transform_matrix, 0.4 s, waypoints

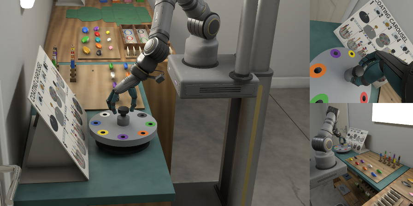R 404 400 117, 1 0 -100, 98 17 1, 43, tips 13 12 105, 17 67 106, 4 67 105. Base. Camera 529 1759 785, -15 -89 -43, -99 14 5
matrix: -0.173 0.985 0.006 0.404 0.985 0.173 -0.003 0.400 -0.004 0.005 -1.000 0.117; gripper: 0.043; thumb: 0.013 0.012 0.105; index: 0.017 0.067 0.106; middle: 0.004 0.067 0.105
base: 0.000 0.000 0.000

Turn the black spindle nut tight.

matrix: -0.910 0.415 0.003 0.401 0.415 0.910 -0.009 0.400 -0.007 -0.007 -1.000 0.114; gripper: 0.042; thumb: 0.013 0.013 0.105; index: 0.018 0.067 0.106
